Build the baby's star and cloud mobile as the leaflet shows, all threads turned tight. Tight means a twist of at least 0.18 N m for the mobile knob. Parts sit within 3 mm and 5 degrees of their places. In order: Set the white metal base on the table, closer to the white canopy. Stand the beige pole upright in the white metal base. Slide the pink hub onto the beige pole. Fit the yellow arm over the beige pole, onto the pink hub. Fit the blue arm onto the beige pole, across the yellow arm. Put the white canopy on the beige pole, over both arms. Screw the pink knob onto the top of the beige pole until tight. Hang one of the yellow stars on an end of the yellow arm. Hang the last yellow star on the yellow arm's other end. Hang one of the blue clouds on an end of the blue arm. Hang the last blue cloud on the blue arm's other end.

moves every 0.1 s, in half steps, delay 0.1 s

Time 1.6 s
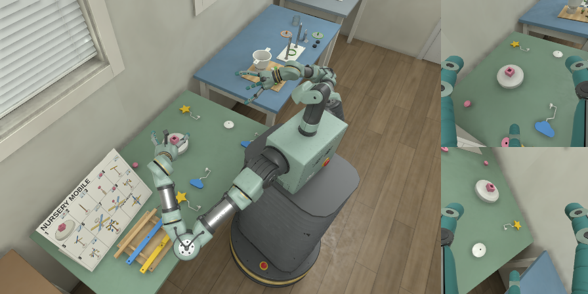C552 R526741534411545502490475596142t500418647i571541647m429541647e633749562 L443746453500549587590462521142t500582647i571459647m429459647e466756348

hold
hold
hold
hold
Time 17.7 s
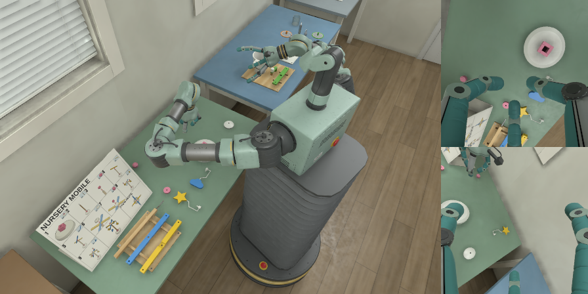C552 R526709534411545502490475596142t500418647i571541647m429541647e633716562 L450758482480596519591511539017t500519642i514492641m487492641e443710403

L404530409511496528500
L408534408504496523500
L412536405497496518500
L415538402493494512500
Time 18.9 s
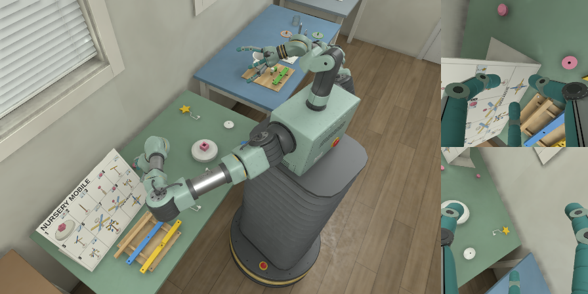C552 R526709534411545502490475596142t500418647i571541647m429541647e632716562 L410778430459591509584533544045t500531647i526485647m474485647e454706358

L463542377489496494500
L470542376490496486500
L475544373493496478500
L481546373496498471500
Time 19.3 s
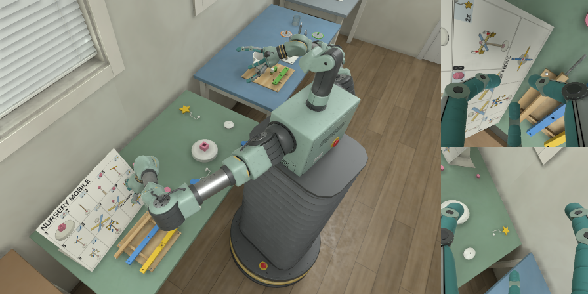C552 R526709534411545502490475596142t500418647i571541647m429541647e632716562 L403786408464593503584531544045t500531647i526485647m474485647e458702351

L487548375500498466500
L495554381503498463500
L502558392506500466500
L505554419507500475500
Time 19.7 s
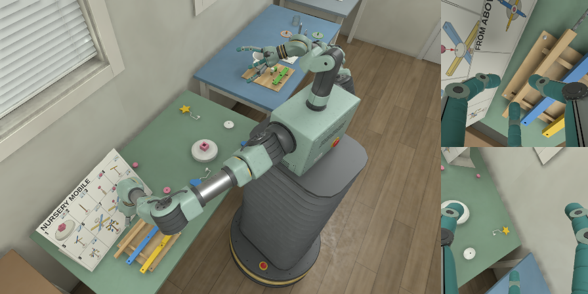C552 R526709534411545502490475596142t500418647i571541647m429541647e632716562 L401796387484599502588513545045t500531647i526485647m474485647e459702349

L507544447506500485500
L505526474
hold
hold
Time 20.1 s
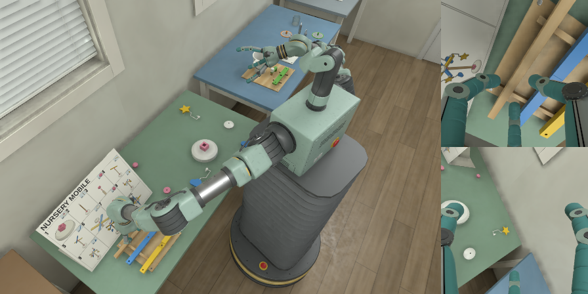C552 R526709534411545502490475596142t500418647i571541647m429541647e633716562 L402804378493600506589504545045t500531647i526485647m474485647e459705350

hold
hold
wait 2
L504496501
L506496502
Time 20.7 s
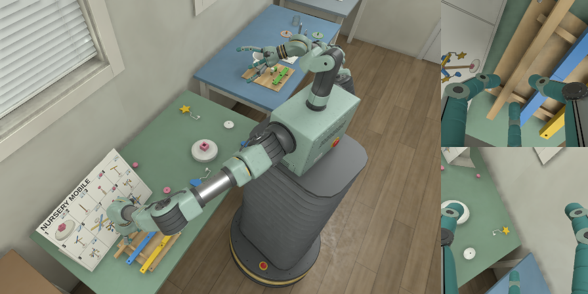C552 R526709534411545502490475596142t500418647i571541647m429541647e632716562 L402804378493600505589504545045t500531647i526485647m474485647e459705350

hold
L504496501
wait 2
L502500501
L503506499
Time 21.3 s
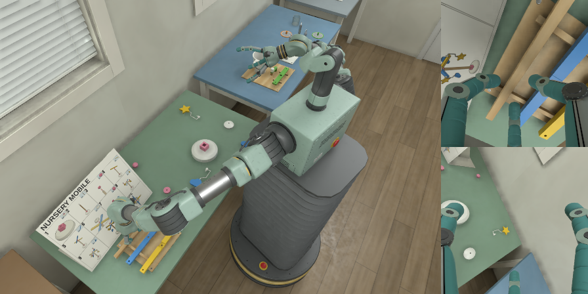C552 R526709534411545502490475596142t500418647i571541647m429541647e632716562 L402804378493600505589504545045t500531647i526485647m474485647e459705350

L504516500
L504526500
L503530499499500502500
L503530497
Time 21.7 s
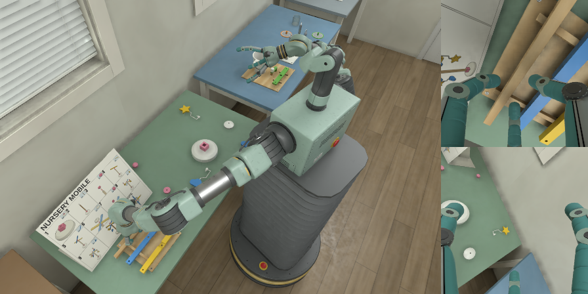C552 R526709534411545502490475596142t500418647i571541647m429541647e632716562 L402808378493600505589504545045t500531647i526485647m474485647e459707351

L504526500
L504518500
L503508499
hold
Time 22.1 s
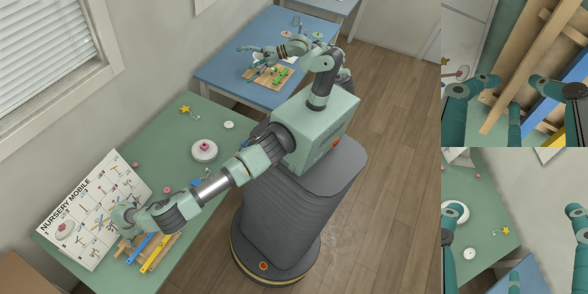C552 R526709534411545502490475596142t500418647i571541647m429541647e632716562 L403812378492600505589504545045t500531647i526485647m474485647e458710353

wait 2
Li496502501
Li494504499
Li493504499
Li492504498
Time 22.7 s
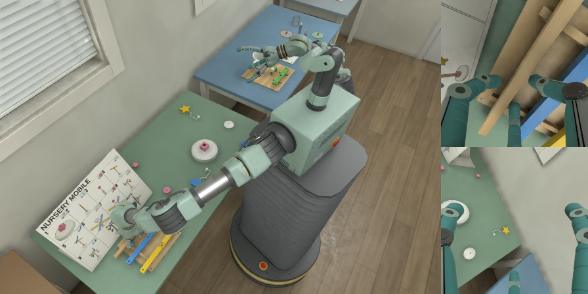C552 R526709534411545502490475596142t500418647i571541647m429541647e632716562 L403813378492600505589504545042t500531647i523487647m474485647e458710353

Li493504498
L502496501i493504498
Li494504498
Li494504498
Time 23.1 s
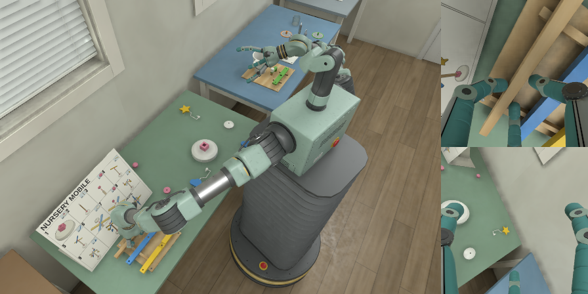C552 R526709534411545502490475596142t500418647i571541647m429541647e632716562 L403813378492600505589504545036t500531647i515491645m474485647e458710353

Li494504498
Li494504498
Li494504498
Li494504498
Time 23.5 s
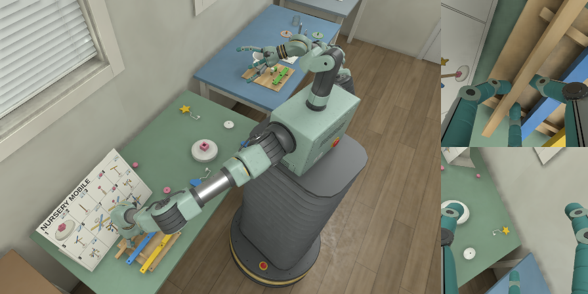C552 R526709534411545502490475596142t500418647i571541647m429541647e632716562 L403812378492600505589504545034t500531647i511494644m473486647e458710353

Lt500499500
Lm502499500
L503490499
L502480501
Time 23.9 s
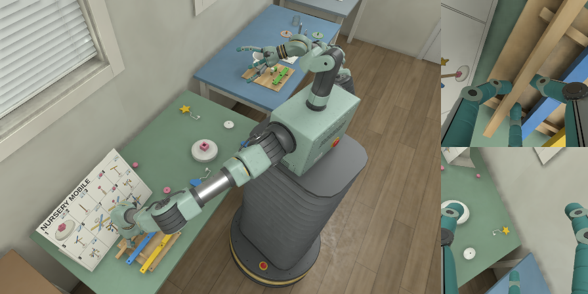C552 R526709534411545502490475596142t500418647i571541647m429541647e632716562 L403812378492600505589504545034t500531647i511494645m472486647e458710353

L503458503
L504434512501500498500
L505416532506500496500
L509412561512502492500
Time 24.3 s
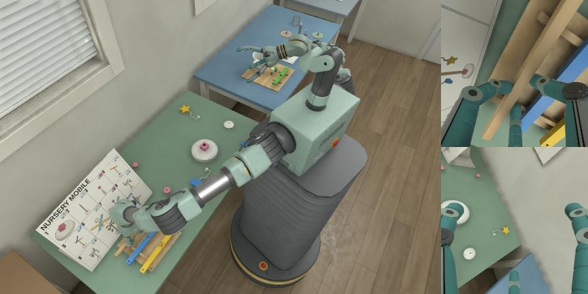C552 R526709534411545502490475596142t500418647i571541647m429541647e633716562 L403805379493600505589504545034t500532647i511494645m472486647e459705350

L514424588520502486500
L519440610523502483500
L524454618527502480500
L529464624529502481500
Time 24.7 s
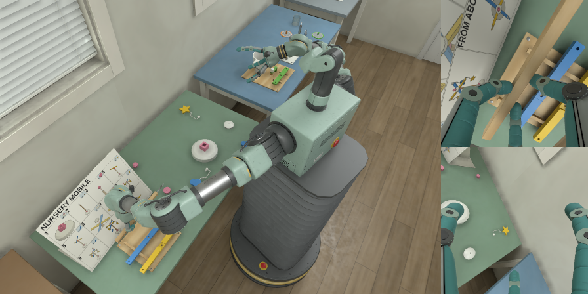C552 R526709534411545502490475596142t500418647i571541647m429541647e632716562 L405793395501599517589492544034t500532647i511494645m472486647e458704352

L535470624529502479500
L541474624529502479500
L544474621529502479500
L549476621531502480500
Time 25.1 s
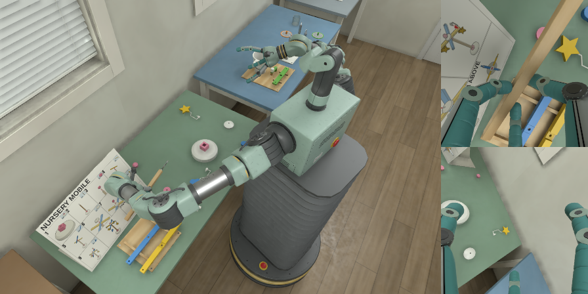C552 R526709534411545502490475596142t500418647i571541647m429541647e632716562 L412788419515593535587471539034t500532647i511494645m472486647e455708357

L553478620531502480500e483522539
L558480618532502478500e485526539
L562478615532504478500
L567478612532504476500
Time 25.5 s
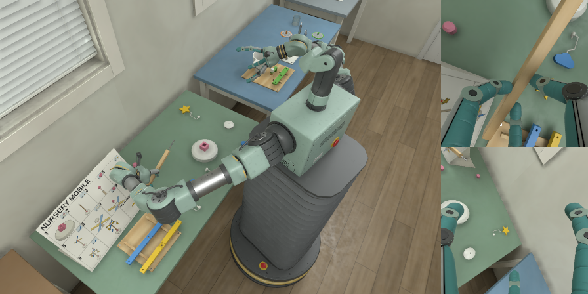C552 R526709534411545502490475596142t500418647i571541647m429541647e632716562 L421784441527582551583453531034t500532647i511494645m472486647e453712363

L570478609532504476500
L573480606534502477500
L579478604535502475500
L582478601535502475500
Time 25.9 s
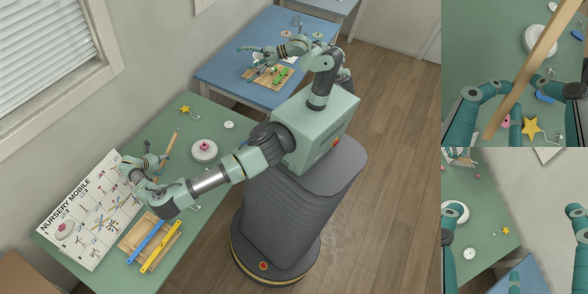C552 R526709534411545502490475596142t500418647i571541647m429541647e632716562 L432781458537568563577439520034t500532647i511494645m472486647e452719369

L588478597536504473500
L589478593538504473500
L593478588538504473500
L593478582538502473500
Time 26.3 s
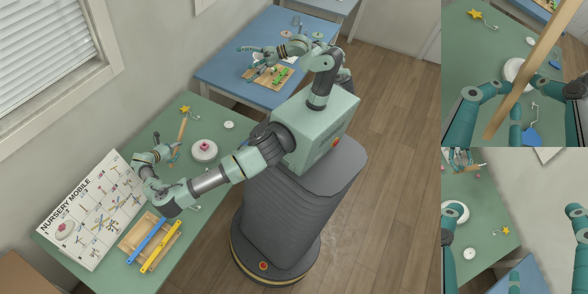C552 R526709534411545502490475596142t500418647i571541647m429541647e632716562 L447777476548546575566425504034t500531647i511494645m472486647e454729374

L592482573536504471500
L591484566536504471500
L585490557536504473500
L581496547535504475500e538574540
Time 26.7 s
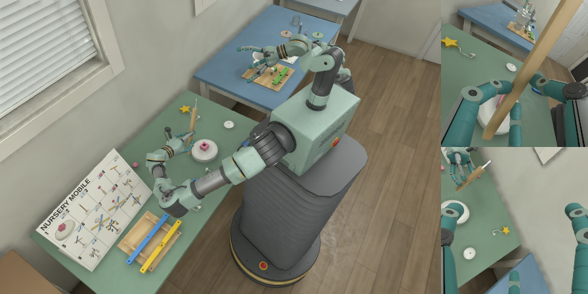C552 R526709534411545502490475596142t500418647i571541647m429541647e633716562 L463774489555520581552416485034t500531647i511494645m472486647e459742380

L564502535529502481500
L545506521520502486500
L524504511
hold
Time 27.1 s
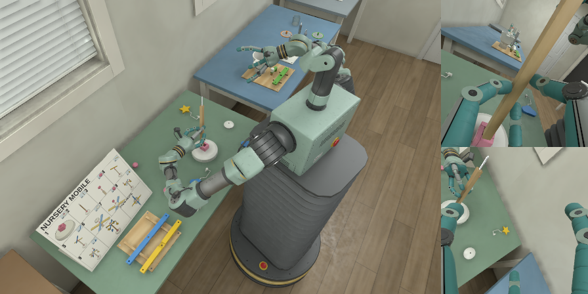C552 R526709534411545502490475596142t500418647i571541647m429541647e632716562 L473774495558500582542414470034t500531647i511494645m472486647e464751385

L504498500503500499500
hold
hold
L501500498
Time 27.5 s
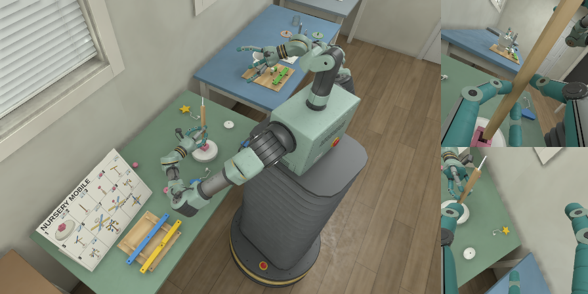C552 R526709534411545502490475596142t500418647i571541647m429541647e632716562 L474774495558499581541414469034t500531647i511494645m472486647e465751385

L501502498503502499500
L501504498504504500500
L499506497505506498500
L499508497505506498500
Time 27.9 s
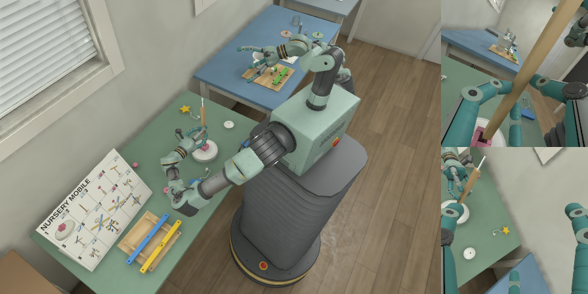C552 R526709534411545502490475596142t500418647i571541647m429541647e632716562 L474775495559497581540415467034t500531647i511494645m472486647e465752387

L501510498505506498500
L501510498
L501512498
L501516498
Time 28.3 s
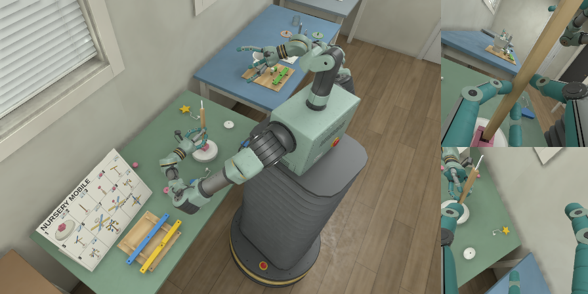C552 R526709534411545502490475596142t500418647i571541647m429541647e632716562 L474777495561494579538415464034t500531647i511494645m472486647e466754389

L503520499
L503526499
L503528499
L503524499
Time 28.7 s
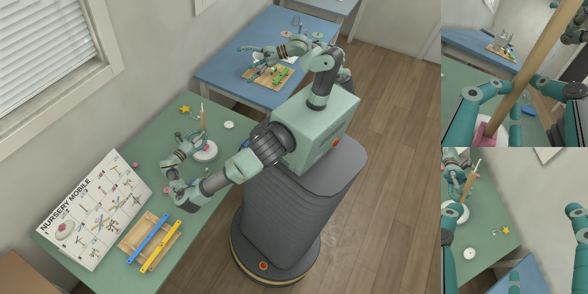C552 R526709534411545502490475596142t500418647i571541647m429541647e632716562 L474781495562494579538415464034t500531647i511494645m472486647e467756391

L502518501
hold
L501502498
hold
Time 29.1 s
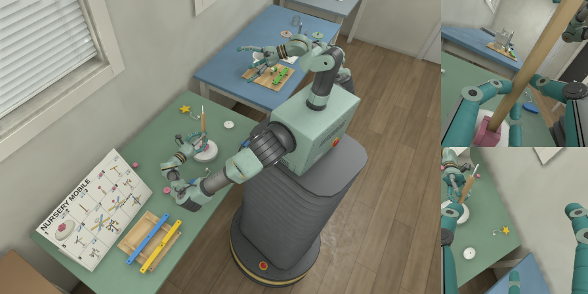C552 R526709534411545502490475596142t500418647i571541647m429541647e632716562 L474785495562494579538415464034t500531647i511494645m472486647e468757393

hold
hold
hold
L501498496
hold
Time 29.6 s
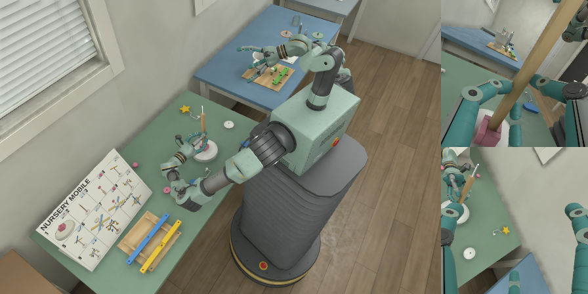C552 R526709534411545502490475596142t500418647i571541647m429541647e632716562 L474785495562494579538415464034t500531647i511494645m472486647e468757393

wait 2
Li496502498
Lt500499500i499501499m501500500
Lt500501500i501500500m499500500
Lt500502500i502499500m498499500
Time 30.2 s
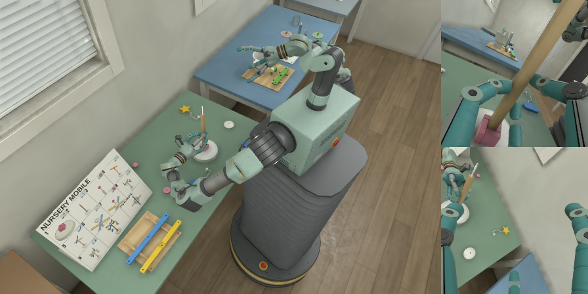C552 R526709534411545502490475596142t500418647i571541647m429541647e632716562 L474785495562494579538415464035t500532647i512494645m472486647e468757393

Lt500504500i502498500m496498500
Lt500505500i503498500m496497500
Lt500511500i518489501m491493500
Li522487501
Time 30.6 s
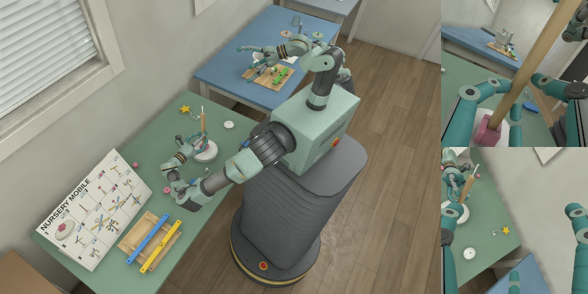C552 R526709534411545502490475596142t500418647i571541647m429541647e632716562 L474785495562494579538415464043t500536647i515492645m468484647e468757393

Lt500504500m496497500
hold
R501496498
R501484503 Lt500499499i502499500
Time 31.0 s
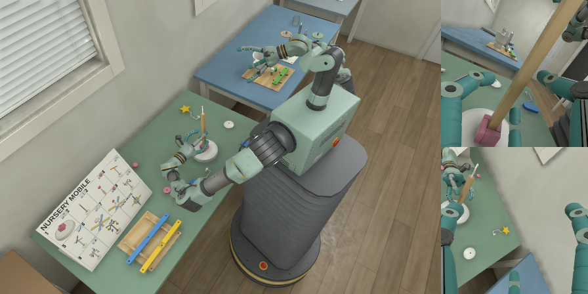C552 R526709534411545502490475596142t500418647i571541647m429541647e632716562 L474785495562494579538415464068t500543647i535480646m463479647e468757393

R503468510499502497500
R507454528495508490500 Lm501500500
R510452547492516482500
R516466561490522475500
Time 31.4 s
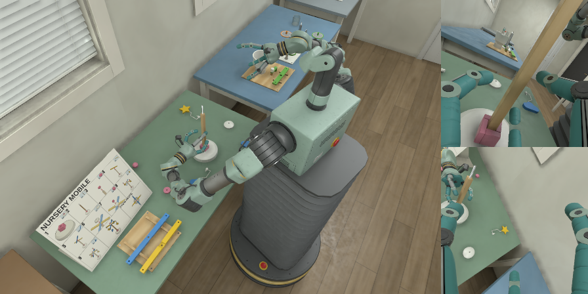C552 R526704537412548503491477597142t500418647i571541647m429541647e631710564 L474785495562494579538415464068t500542646i536479646m463479647e468757393

R519486569487526472500 L500498494
R524508573487528472500 L494498483
R528522574487530472500 L483498470
R532534574489532472500 L473500458499500502500
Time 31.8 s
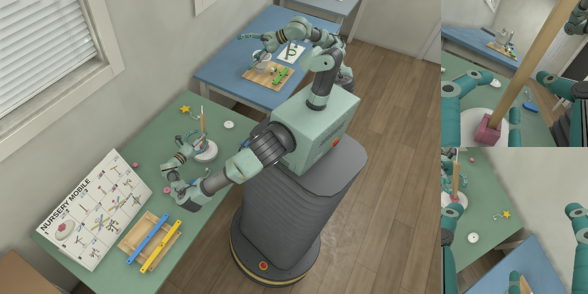C552 R530703550423562512503485599142t500418647i571541647m429541647e631702565 L473785493561494579538415464067t500542646i536479646m464479647e467756391

R537542573489534472500 L465500451494500504500
R542550571488536474500 L467500451485500511500
R546556566489536477500 L472498460476500519500
R553562563491538478500 L481498470469500525500
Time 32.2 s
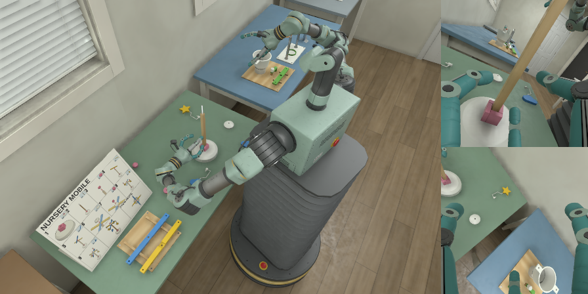C552 R536711563437575521521490597142t500418647i571541647m429541647e634700564 L467786485561501579542415468067t500542646i536479646m464479647e464751385

R557568558491538478500 L484496475466498528500
R564572552491538478500 L486498475463498531500
R569574543493538478500 L485498473463498531500
R577576535495538479500 L483500472463498531500
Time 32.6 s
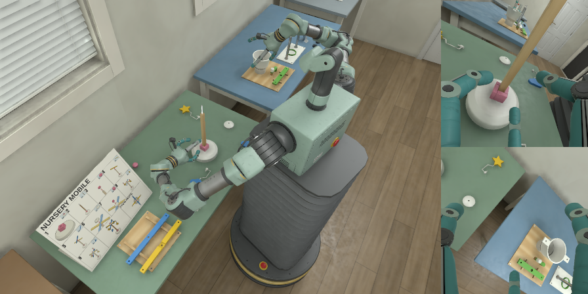C552 R546724574454584529541491591142t500418647i571541647m429541647e639701563 L464787481559527576556418486067t500542646i536479646m464479647e459741378

R583576529497538480500 L481502470464498529500
R589578520499538480500 L478504466463500531500
R592576515499538480500 L475504463463500531500
R596574512500536483500 L472506460463500531500
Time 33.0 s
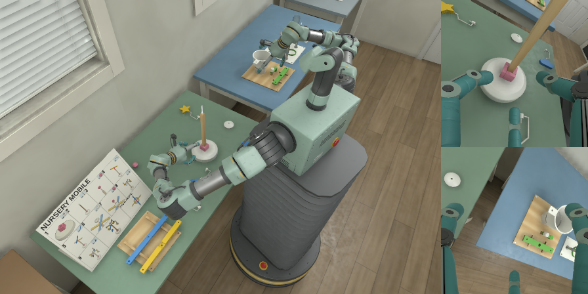C552 R561738579472589536560487579142t500418647i571541647m429541647e647703560 L460788475551553568570429504067t500542646i536479646m464479647e454730374

R595568514501530485500 L471508457464500529500
R578554514502522490500 L468510454462500528500
R556538515501514492500 L466514449462500528500
R531520509 L461516445461500530500
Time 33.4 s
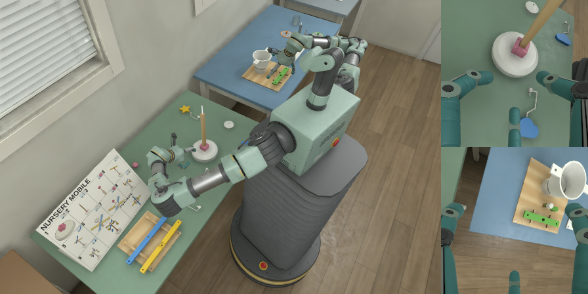C552 R577749582485590540571481568142t500418647i571541647m429541647e656703556 L455791468539575553581445518067t500542646i536479646m464479647e451722373

L458520442463500531500
L453522438463500531500
L452526435462500528500
L447530429462500528500
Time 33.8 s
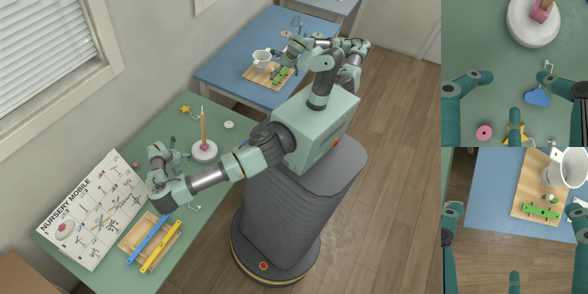C552 R579751583488591540572480566142t500418647i571541647m429541647e657703556 L447795457524591534589466528067t500542646i536479646m464479647e450717373

L444534426462500528500
L443542423462502528500
L446546428462502527500
L459546444471500521500
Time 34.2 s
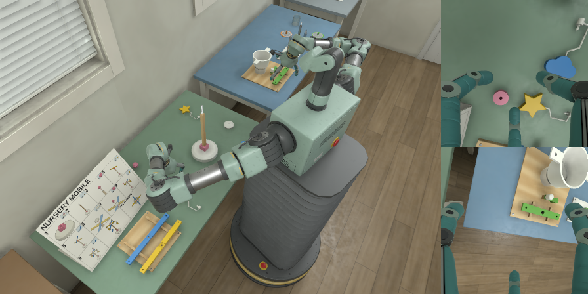C552 R579751583488591540572480566142t500418647i571541647m429541647e657703556 L436802444508599512593488533067t500542646i536479646m464479647e449716374

L473536462480500514500
L487522478488500508500
L495508490
hold
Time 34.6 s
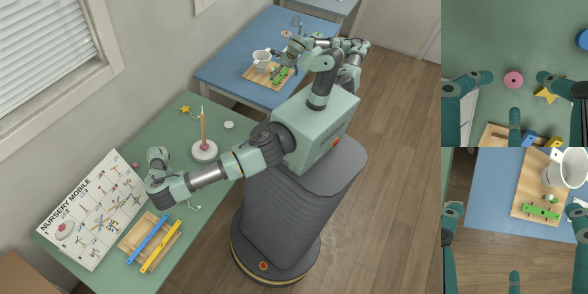C552 R579751583488591540572480566142t500418647i571541647m429541647e657703556 L431808437500600500594500534067t500542646i536479646m464479647e449718376

hold
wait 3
R503496497
hold
hold
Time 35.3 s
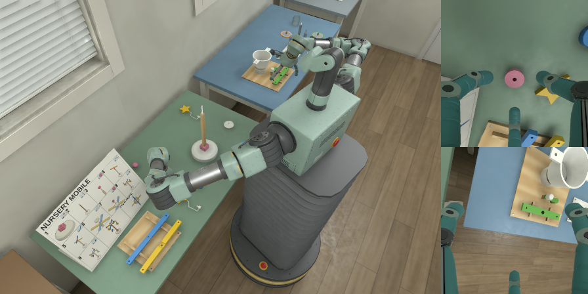C552 R579751583488591540572480566142t500418647i571541647m429541647e657703556 L431809437500600500594500534067t500542646i536479646m464479647e449718376

hold
L501502498t500496500i497502500m504502499
L501508498t500489500i491505500m509505499
L502520501t500497500i495503500m506503499
L502528501t500499500i498501500m502501500
